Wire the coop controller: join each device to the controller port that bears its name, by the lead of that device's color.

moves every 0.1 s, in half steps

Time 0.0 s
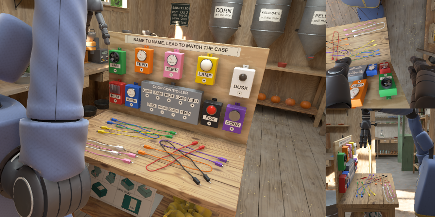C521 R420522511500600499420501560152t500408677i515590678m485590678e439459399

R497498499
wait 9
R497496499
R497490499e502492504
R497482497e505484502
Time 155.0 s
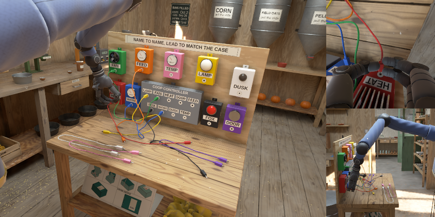C521 R433611541532593517410525536004t500487659i515513659m485515660e464477453

R501498506
R500498509
R501498508
R501496506
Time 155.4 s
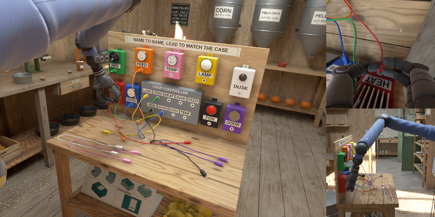C521 R433611543532593517410525536005t500487659i515513660m485515660e463477453

hold
hold
hold
R500498500
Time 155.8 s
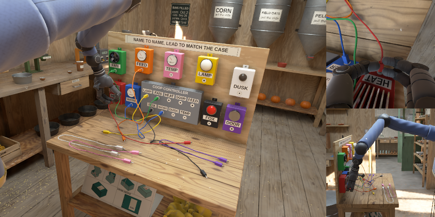C521 R433611543532593517410525535005t500487659i515513660m485515660e463477453

R502498504
R503498507
R505498511
R506498513
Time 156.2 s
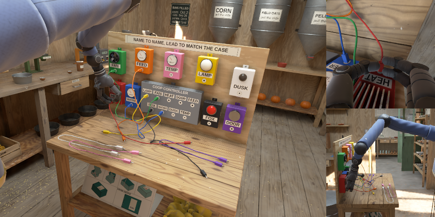C521 R434611544532593517410525535005t500487659i515513660m485515660e463478453

R508498512
R506498513
R508500512
hold
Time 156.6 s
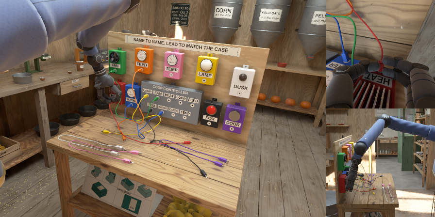C521 R434611545532593517410525535005t500487659i515513660m485515660e463478454

hold
R502498505
R498496501t500510493i500493495m500490494
R497496499t500495499i500506499m500503498
Rt500485500i500514500m500512499
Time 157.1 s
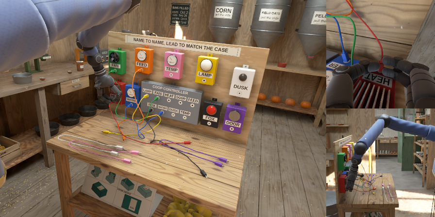C521 R434611545532593517410525535005t500487659i515513659m485515660e463478454

Rt500483501i500516501m500513500
R497494497t500487501
R492490492t500495501i500505501e496494500
R489484485t500499499i500501500
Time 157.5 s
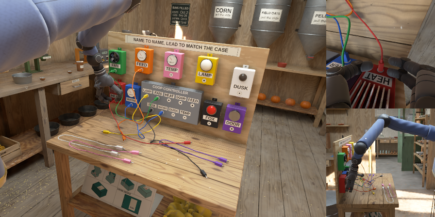C521 R433610544532593517410525536035t500470659i515528660m485528660e463477453

R479472472
R470462458499498503500t500501500
R464446444
R460438430499496503500m500499500e515450476
